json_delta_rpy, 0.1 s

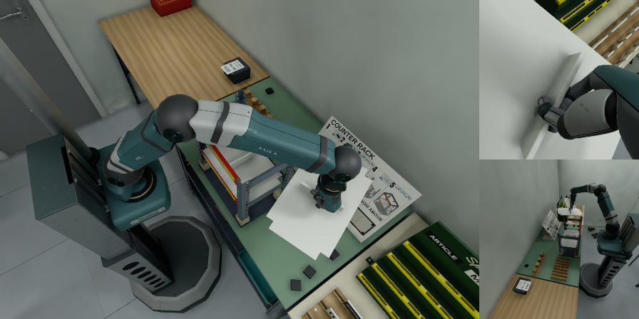R 513 -324 1177, -13 59 -80, 18 -78 -60, 0, tips 43 56 110, 19 36 109, 5 40 64. Base. Camera 164 -531 1908, 25 48 -84, 88 -47 0

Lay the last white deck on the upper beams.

{"arm": {"position": {"x": -4.6, "y": 14.5, "z": 14.4}, "rotation": {"roll": 0.0, "pitch": 0.0, "yaw": 4.3}}}
